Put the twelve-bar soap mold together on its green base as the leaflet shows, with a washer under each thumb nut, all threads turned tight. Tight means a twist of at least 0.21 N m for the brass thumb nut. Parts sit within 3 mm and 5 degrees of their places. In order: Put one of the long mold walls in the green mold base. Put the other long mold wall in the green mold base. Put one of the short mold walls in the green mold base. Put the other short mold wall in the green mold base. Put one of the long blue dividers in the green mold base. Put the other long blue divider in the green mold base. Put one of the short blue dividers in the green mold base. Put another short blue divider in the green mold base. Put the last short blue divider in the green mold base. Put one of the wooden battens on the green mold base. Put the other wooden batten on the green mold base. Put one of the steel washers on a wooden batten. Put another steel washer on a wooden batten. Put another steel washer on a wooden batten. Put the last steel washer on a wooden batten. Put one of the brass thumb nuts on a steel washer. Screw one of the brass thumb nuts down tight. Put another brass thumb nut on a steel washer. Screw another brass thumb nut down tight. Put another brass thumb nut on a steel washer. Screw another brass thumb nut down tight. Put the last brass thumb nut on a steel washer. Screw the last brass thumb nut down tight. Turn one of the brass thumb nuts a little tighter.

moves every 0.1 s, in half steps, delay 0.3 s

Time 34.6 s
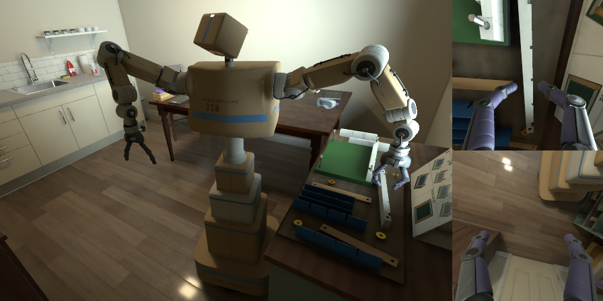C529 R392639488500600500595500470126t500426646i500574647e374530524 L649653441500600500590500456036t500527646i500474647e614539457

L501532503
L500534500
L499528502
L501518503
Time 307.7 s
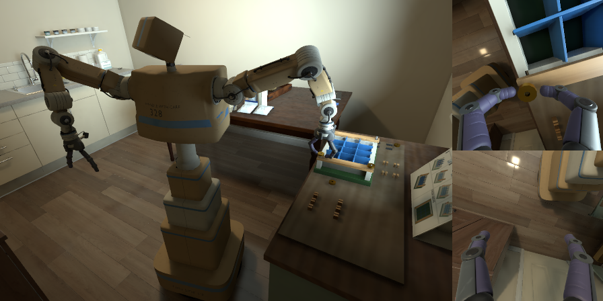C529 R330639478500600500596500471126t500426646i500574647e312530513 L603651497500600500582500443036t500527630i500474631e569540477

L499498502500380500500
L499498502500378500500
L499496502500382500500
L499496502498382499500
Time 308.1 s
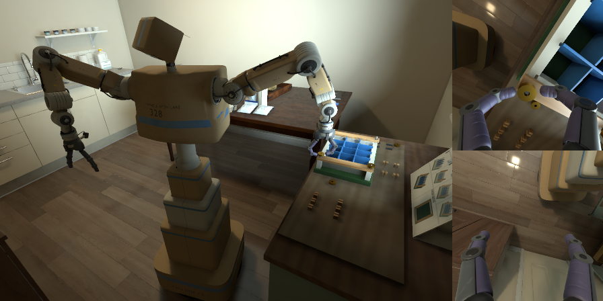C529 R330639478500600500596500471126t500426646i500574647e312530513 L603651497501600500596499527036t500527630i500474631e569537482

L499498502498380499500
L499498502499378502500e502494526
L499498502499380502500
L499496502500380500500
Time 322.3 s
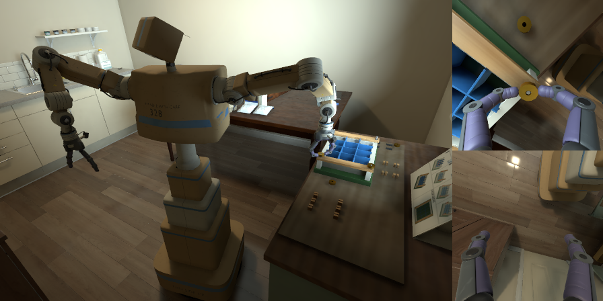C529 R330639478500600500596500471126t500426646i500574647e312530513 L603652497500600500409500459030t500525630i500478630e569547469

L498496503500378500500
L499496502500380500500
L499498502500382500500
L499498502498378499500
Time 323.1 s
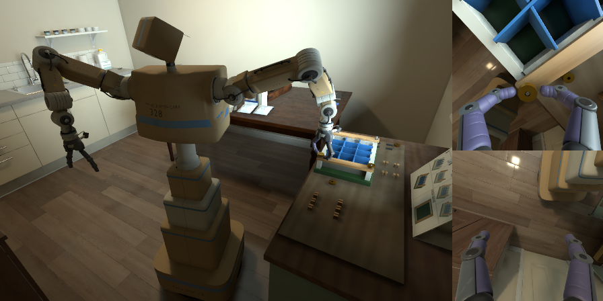C529 R330639478500600500596500471126t500426646i500574647e312530513 L603652497501600500557499418036t500527630i500474630e570541476

L499496502500380500500
L498496503498380499500
L501496503498380499500
L499498502500378500500
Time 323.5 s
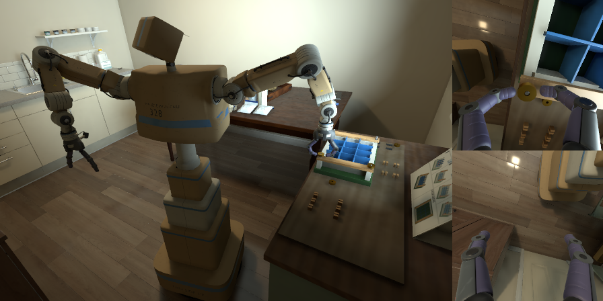C529 R330639478500600500596500471126t500426646i500574647e312530513 L603652497500600500600500491036t500527630i500474630e570538480

L499498502499380502500
L499496502500378500500
L499496502500380500500
L499498502500380500500
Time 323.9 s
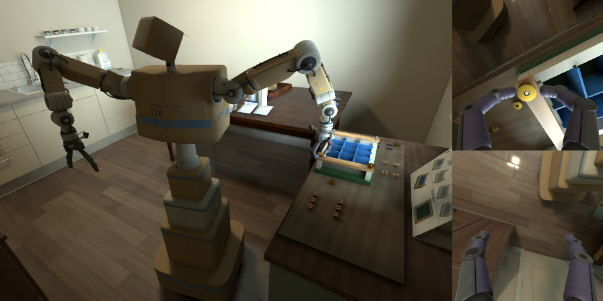C529 R330639478500600500596500471126t500426646i500574647e312530513 L603652497501600500570500571036t500527630i500474630e570535486

L498498503498380499500e499496526
L499496502498380499500
L499496502500380500500
L499498502500378500500
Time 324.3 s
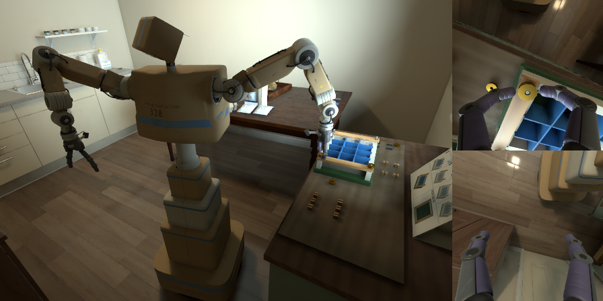C529 R330639478500600500596500471126t500426646i500574647e312530513 L603652497500600500490500600036t500527630i500474630e570534492

L499498504500390500500
L499498502500430500500
L499496502500472500500
hold
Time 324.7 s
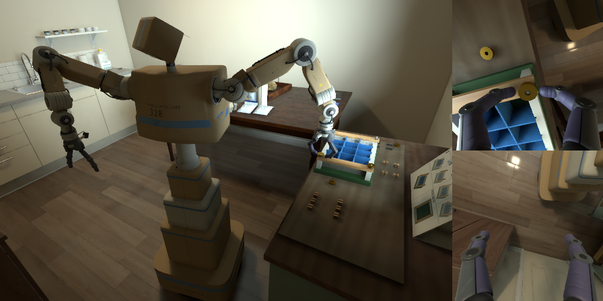C529 R330639478500600500596500471126t500426646i500574647e312530513 L603652497501600500418500557036t500527630i500474630e569534499

hold
Lt500495500i500505500
hold
Lt500496500i500505500
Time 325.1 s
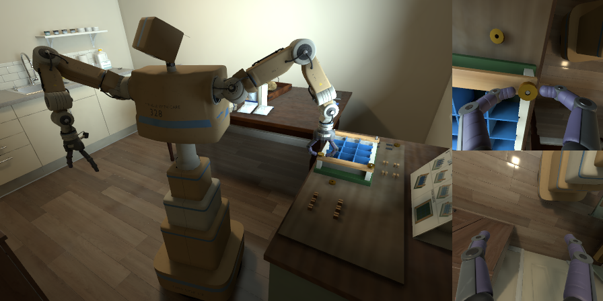C529 R330639478500600500596500471126t500426646i500574647e312530513 L603651497500600500407500537036t500527630i500474630e569534500

Lt500498500i500505500
Lt500503500i500502500
Lt500498498i500507497
Lt500493496i500514493
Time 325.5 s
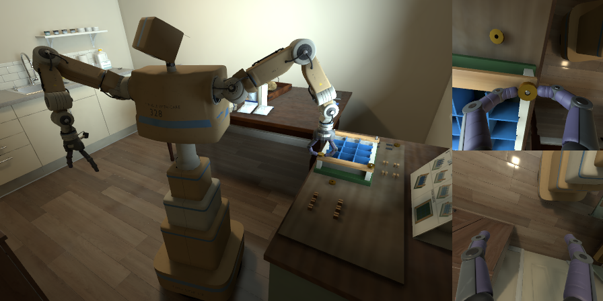C529 R330639478500600500596500471126t500426646i500574647e312530513 L603651497500600500407500538027t500523630i500479631e569534500

Lt500492496i500514493
L498496503500508500500t500496498i500509496
L498496503500548500500t500493498i500511496
L498496503500590500500i500511495
L498496503500612500500t500492497i500513494e500500464
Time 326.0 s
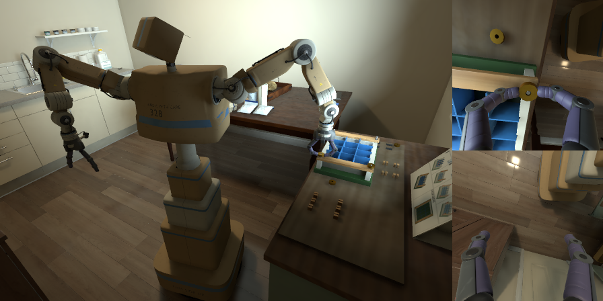C529 R330639478500600500596500471126t500426646i500574647e312530513 L603652497500600500408500540024t500522629i500481630e569534500

L498498503500616500500t500491496i500516492
L498498503500620500500t500490495i500518491
L499496504500618500500t500489494i500519489
L499498504500620500500
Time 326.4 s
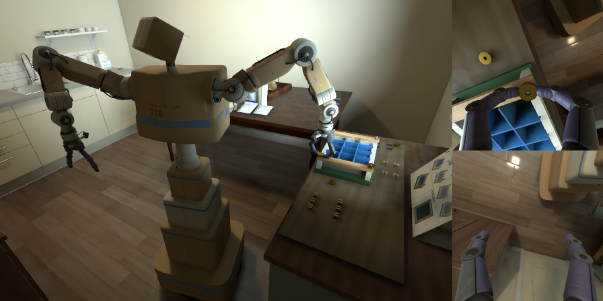C529 R330639478500600500596500471126t500426646i500574647e312530513 L603652496500600500459500591023t500521629i500481630e569534493

L499496504500616500500
L499496504500618500500
L501496503500618500500
L501496503498620499500e501514467
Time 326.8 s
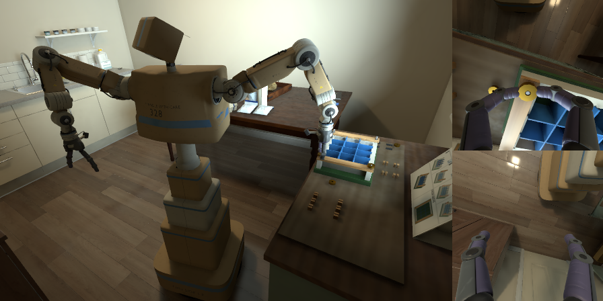C529 R330639478500600500596500471126t500426646i500574647e312530513 L603652496500600500542500591022t500520629i500481630e570535487

L501496503498618499500
L502496504501618498500
L502496504501618498500
L502496504500618500500
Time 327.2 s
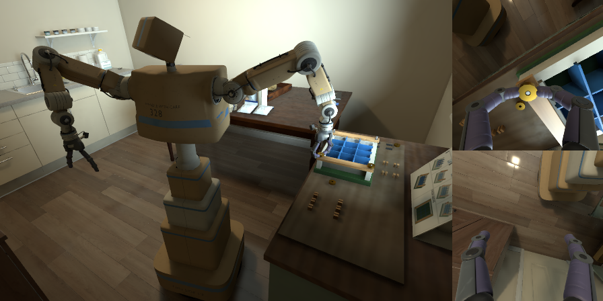C529 R330639478500600500596500471126t500426646i500574647e312530513 L603652496500600500596500528022t500520629i500481630e570538481

L501496503500618500500
L501496503498616499500
L501496503498618499500
L502496501500620500500
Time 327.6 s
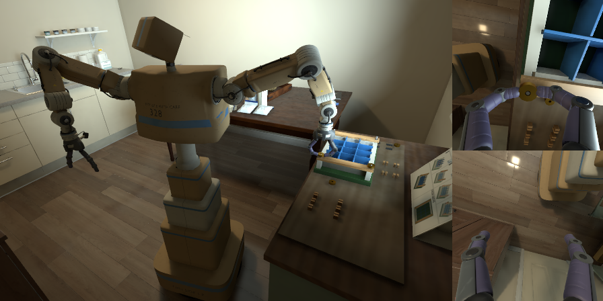C529 R330639478500600500596500471126t500426646i500574647e312530513 L603652497500600500584500446022t500520629i500482630e570541476

L502496501501618498500
L502496501500618500500
L502496501500616500500
L502496501500618500500
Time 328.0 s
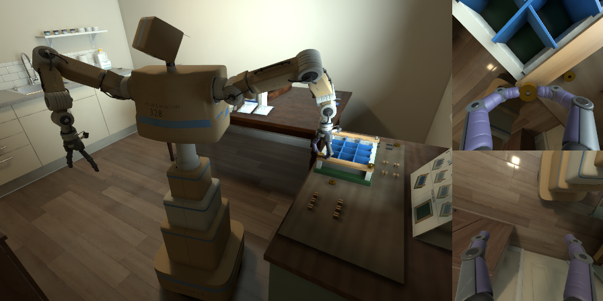C529 R330639478500600500596500471126t500426646i500574647e312530513 L603652497500600500513500401022t500520629i500482630e569544473

L501496503500618500500
L501496503500618500500
L500496500500620500500
L499496502500618500500
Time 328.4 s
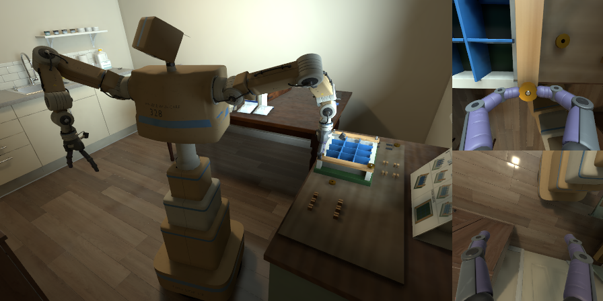C529 R330639478500600500596500471126t500426646i500574647e312530513 L603652497500600500435500424022t500521629i500482630e569547470

L499496502500612500500
L499496502500570500500
hold
hold
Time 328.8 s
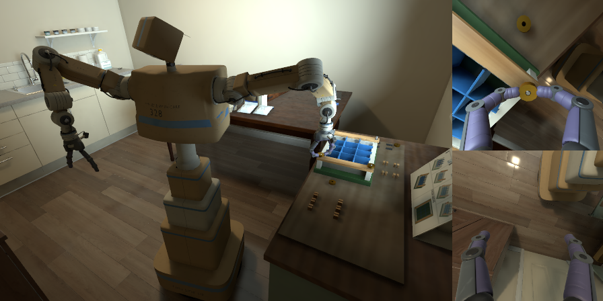C529 R330639478500600500596500471126t500426646i500574647e312530513 L603652497501600500400501499022t500521629i500482630e569549468

hold
Lt500494498i500510496
L499496502500490500500t500501500i500501500
L499496502498452499500t500502500i500498500
L499498502497412501500t500504500i500496500
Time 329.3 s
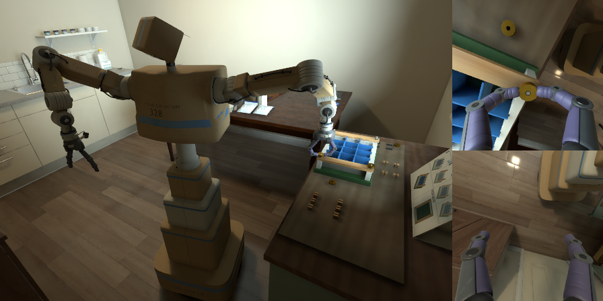C529 R330639478500600500596500471126t500426646i500574647e312530513 L603652497501600500401501511022t500521629i500482630e569550468

L498498503499392502500t500505500i500494500
L499498504500386500500i500494500
L499496502500386500500t500501500i500496500
L499496502500384500500
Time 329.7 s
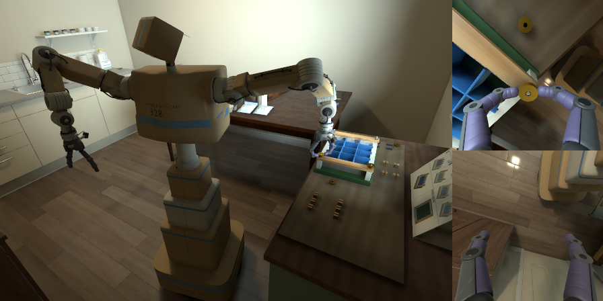C529 R330639478500600500596500471126t500426646i500574647e312530513 L603652497500600500409500458031t500525630i500477631e570548469

L498498503500384500500
L498498503500386500500
L499496502498382499500
L501496503498384499500
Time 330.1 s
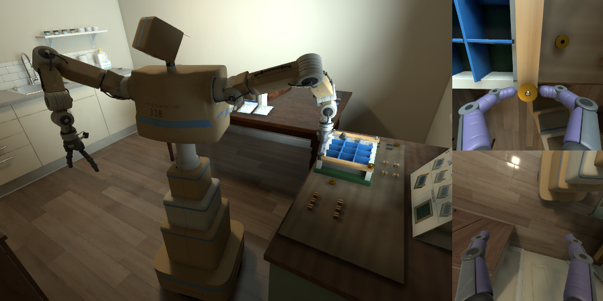C529 R330639478500600500596500471126t500426646i500574647e312530513 L603652497500600500470500404036t500526630i500474631e570545472

L499498502500384500500
L499498502500386500500
L499496502500386500500
L498496503500386500500
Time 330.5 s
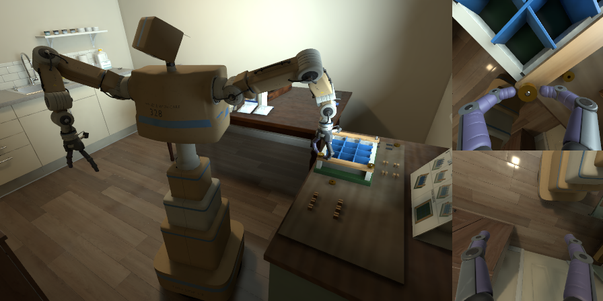C529 R330639478500600500596500471126t500426646i500574647e312530513 L603652497500600500553499415036t500526630i500474631e570542475

L499496502500382500500e500490514
L499498502500384500500
L499498502500384500500
L498496503500386500500
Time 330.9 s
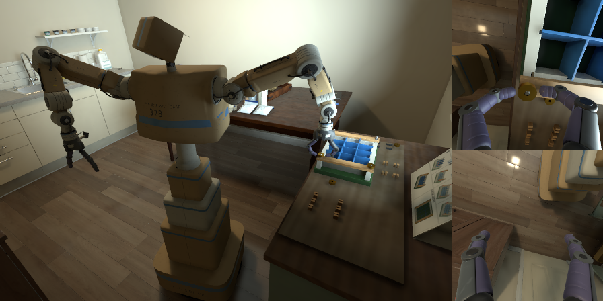C529 R330639478500600500596500471126t500426646i500574647e312530513 L603652497501600500599499483036t500526630i500474631e570539479

L499496504498384499500
L501498503498382499500
L499498502500384500500
L499496502499390502500
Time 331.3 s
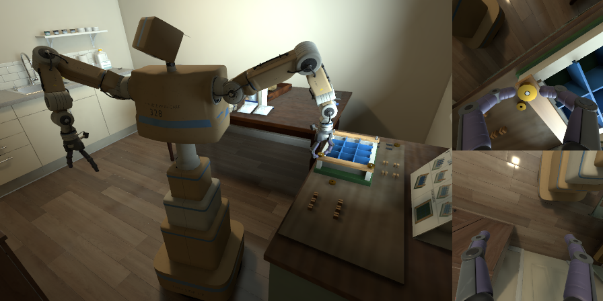C529 R330639478500600500596500471126t500426646i500574647e312530513 L603652497501600500578500563036t500526630i500474631e570536484

L499496502499432502500
L499496502500474500500
L499498502
hold
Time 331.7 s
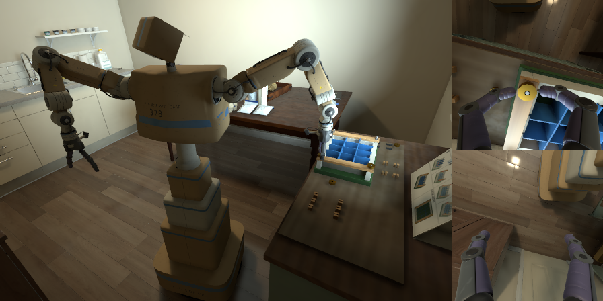C529 R330639478500600500596500471126t500426646i500574647e312530513 L603652497500600500518500598036t500526630i500474631e570535489

Lt500494500i500505500
hold
Li500505500
Lt500503500i500505500
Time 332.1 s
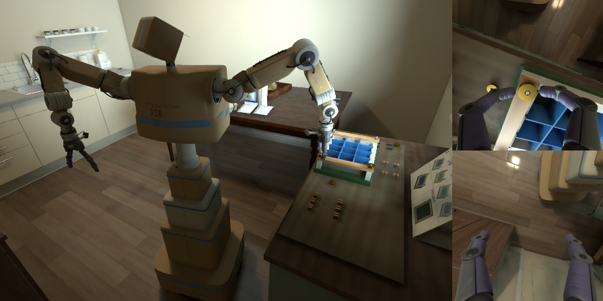C529 R330639478500600500596500471126t500426646i500574647e312530513 L603652497500600500516500599034t500525630i500475631e570535489

Lt500503500i500501500
Lt500497498i500507496
Lt500491496i500514492
Lt500491496i500515492
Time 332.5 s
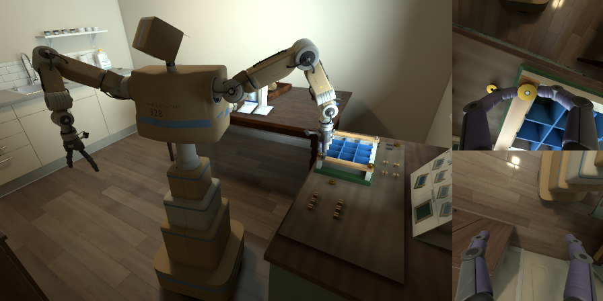C529 R330639478500600500596500471126t500426646i500574647e312530513 L603652496500600500516500599028t500524630i500479631e570535489

L499496504500506500500t500493497i500513494
L498496503500542500500t500492497i500514494
L499496502500580500500t500491496i500515493
L499496502500600500500t500490496i500517492
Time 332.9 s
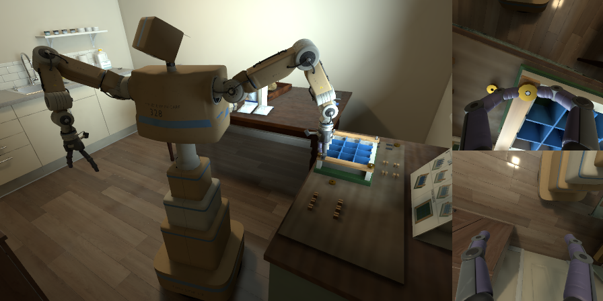C529 R330639478500600500596500471126t500426646i500574647e312530513 L603652496500600500518500598023t500521629i500481629e570535489

L501496503500604500500t500489494i500519490
L501496503500602500500e500512471
L499496504500602500500t500489495
L501496503498602499500
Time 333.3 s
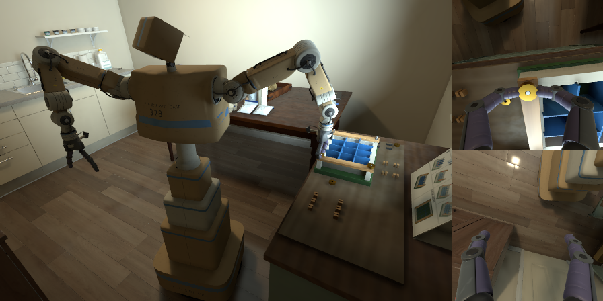C529 R330639478500600500596500471126t500426646i500574647e312530513 L603652496500600500574500568022t500520629i500481630e570536485

L501496503498602499500
L501496503500602500500
L501496503500602500500
L501496503500602500500
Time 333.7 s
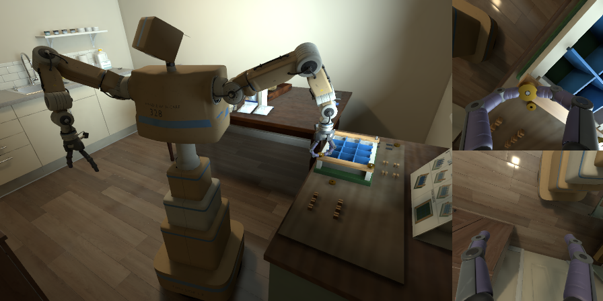C529 R330639478500600500596500471126t500426646i500574647e312530513 L603652496500600500600500499022t500520629i500481630e570539480

L501496503500596500500
L501496503500564500500
hold
hold
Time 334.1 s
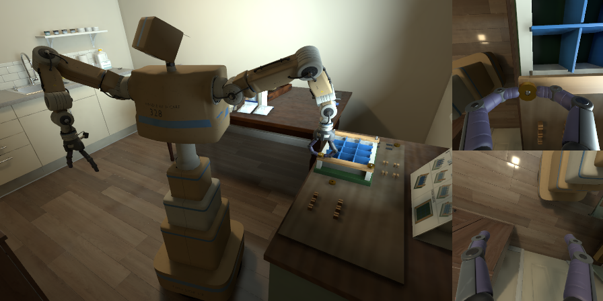C529 R330639478500600500596500471126t500426646i500574647e312530513 L603652496500600500574500433022t500520629i500481630e570541476

hold
L501496503500544500500
L501496503500582500500
L502496501498564499500
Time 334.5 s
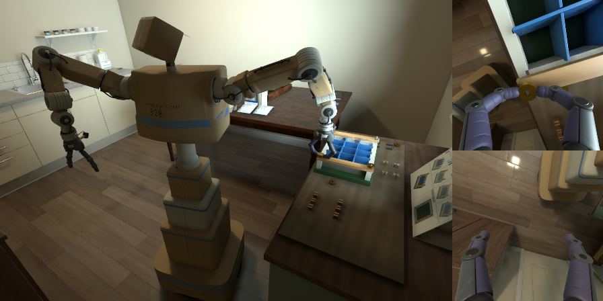C529 R330639478500600500596500471126t500426646i500574647e312530513 L603652496500600500567500425022t500520629i500481630e570542475

hold
hold
L502496501500500500500
L502496501500508500500
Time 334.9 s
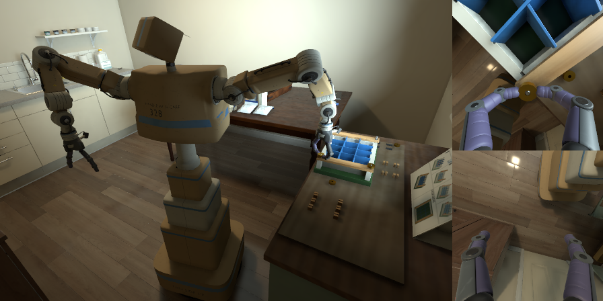C529 R330639478500600500596500471126t500426646i500574647e312530513 L603652497500600500532500405023t500520629i500481630e570543474

L502496501500546500500
L502496501500578500500
L502496501500560500500
L502496501500526500500
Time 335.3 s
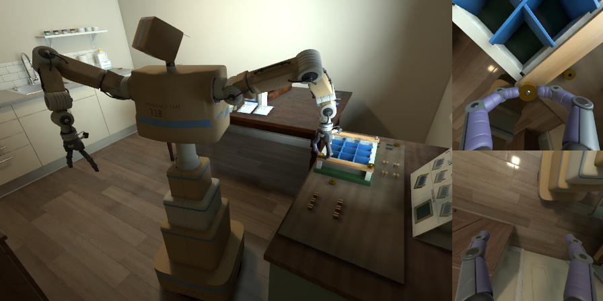C529 R330639478500600500596500471126t500426646i500574647e312530513 L603652497500600500520500402023t500520629i500481630e570544473

hold
hold
L503496502499546497500
L504496501499582497500
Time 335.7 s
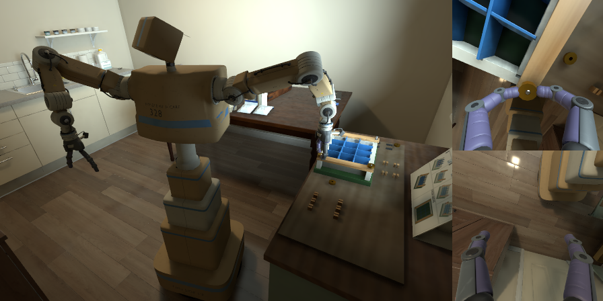C529 R330639478500600500596500471126t500426646i500574647e312530513 L602652497500600500493500400023t500520629i500481630e570544472

L507496500500564500500
hold
L503496499500506500500
hold
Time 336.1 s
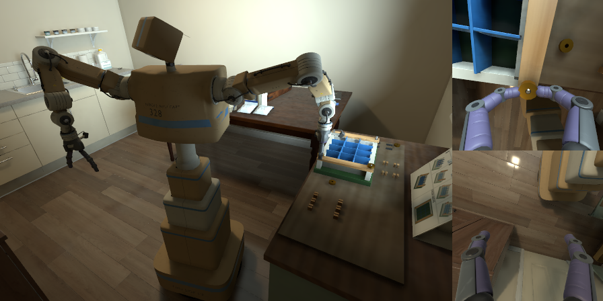C529 R330639478500600500596500471126t500426646i500574647e312530513 L603652497500600500456500410021t500520629i500482630e570546471

hold
L500496500500544500500
L500496500500580500500
L500498500500564500500t500488493i500517491
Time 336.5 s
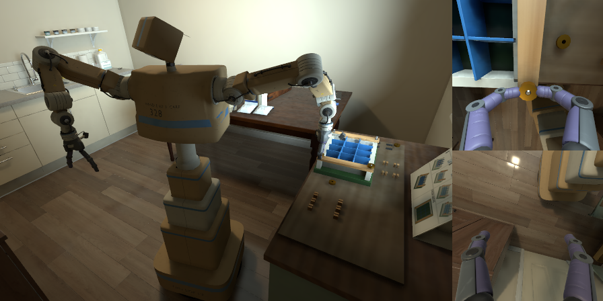C529 R330639478500600500596500471126t500426646i500574647e312530513 L603652497500600500454500411021t500520630i500482629e570546471

hold
hold
hold
L499496502500546500500
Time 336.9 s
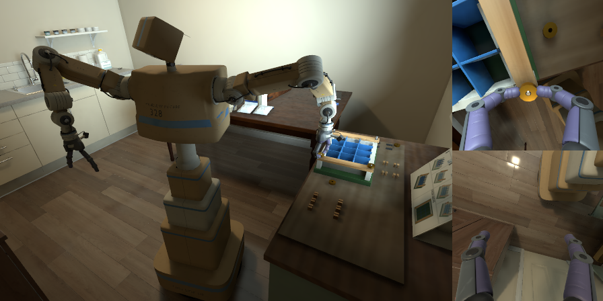C529 R330639478500600500596500471126t500426646i500574647e312530513 L603652497501600500424501435022t500520630i500482629e569547470

L499496502500584500500
L499498502500566500500
L497498508502528501500
hold
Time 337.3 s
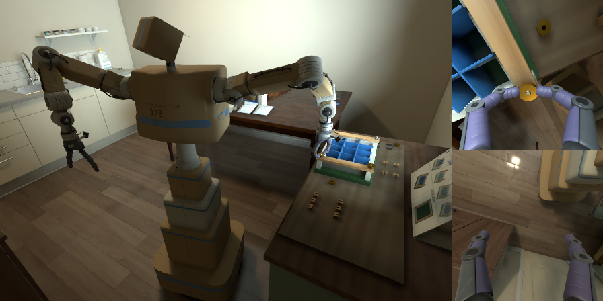C529 R330639478500600500596500471126t500426646i500574647e312530513 L603652496501600499409501460022t500520629i500482630e569548469

hold
L497496512500498500500t500492495i500513494
L497496512500488500500t500497499i500505499
L497496512500450500500t500501500i500499500
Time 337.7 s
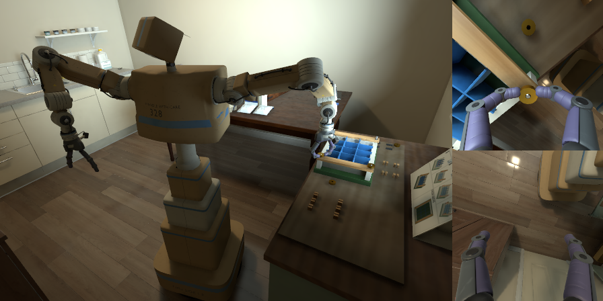C529 R330639478500600500596500471126t500426646i500574647e312530514 L603652495501600500404500471021t500520629i500482629e569548468

L496496509500408500500t500503500i500497500
L496498509499384502500t500505500i500496499
L497498505499384502500t500506501i500494500
L499498502500424500500t500503500
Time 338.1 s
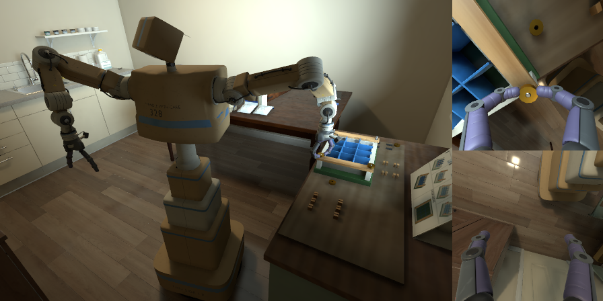C529 R330639478500600500596500471126t500426646i500574647e312530514 L603652496501600500419501442026t500522630i500479630e569547469

Lt500501500i500497501
L500496500500496500500
L499496502
hold
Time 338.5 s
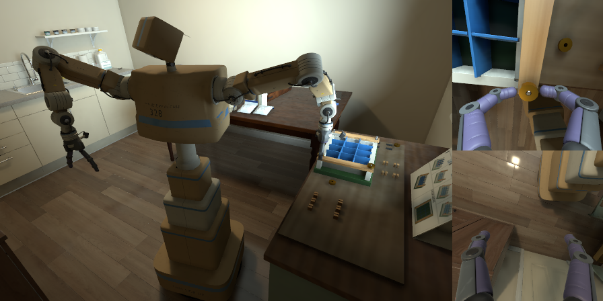C529 R330639478500600500596500471126t500426646i500574647e312530513 L603652497500600500462500407036t500527630i500474630e570545471

Lt500493500i500505500
hold
Li500505500
Lt500503500i500505500
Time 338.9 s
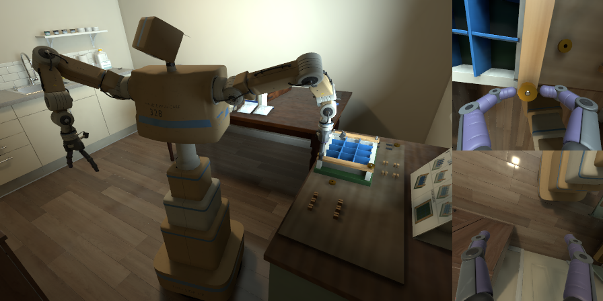C529 R330639478500600500596500471126t500426646i500574647e312530513 L603652496500600500462500407033t500525630i500475631e570545471

Lt500497498i500510496
Lt500489494i500519490
L499498502500508500500t500485492i500521487
L497496501500546500500t500490495i500515491
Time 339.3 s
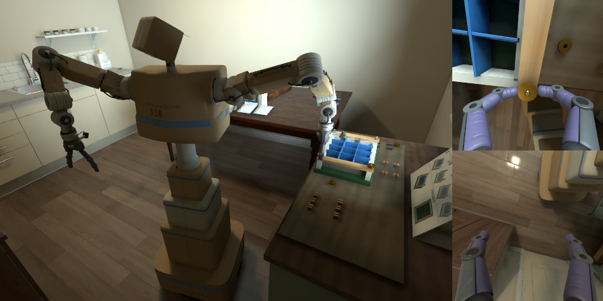C529 R330639478500600500596500471126t500426646i500574647e312530513 L603652497500600500462500408026t500523630i500480631e570545471

L496496502500588500500t500489495i500517491
L496496502500608500500t500488495i500518491
L499496502500606500500t500489495
L499496502500570500500t500487494i500521489
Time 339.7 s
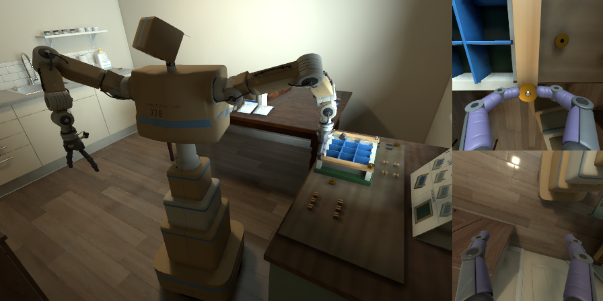C529 R330639478500600500596500471126t500426646i500574647e312530513 L603652497500600500434500424022t500520629i500482629e569546470

L499498502500528500500t500485492i500524486
L496498509500506500500t500484491i500525484
hold
hold
